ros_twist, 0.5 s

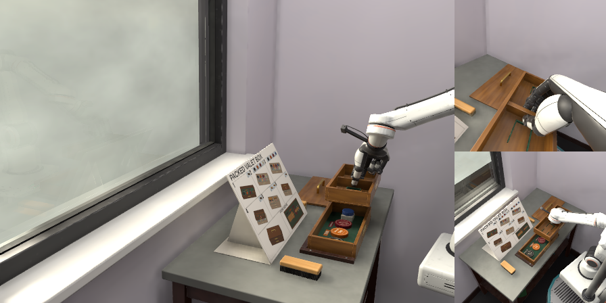R 481 -25 143, 26 4 -97, 20 -98 2, 6, tips 21 53 176, 34 80 178, 9 81 177, -14 61 80, -31 59 72. Base. Camera -90 1534 703, 58 -77 -27, -80 -60 1

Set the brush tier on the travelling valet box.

twist: {linear: {x: -0.036, y: 0.231, z: 0.008}, angular: {x: 0.00, y: 0.01, z: -0.02}}
gripper: {position: 0.000}
thumb: {thumb_x: 0.000, thumb_y: 0.000, thumb_z: 0.000}
index: {index_x: 0.000, index_y: 0.000, index_z: 0.000}
middle: {middle_x: 0.000, middle_y: 0.000, middle_z: 0.000}
ring: {ring_x: 0.000, ring_y: 0.000, ring_z: 0.000}
little: {little_x: 0.000, little_y: 0.000, little_z: 0.000}
cmd_vel: {linear: {x: 0.000, y: 0.000}, angular: {z: 0.000}}
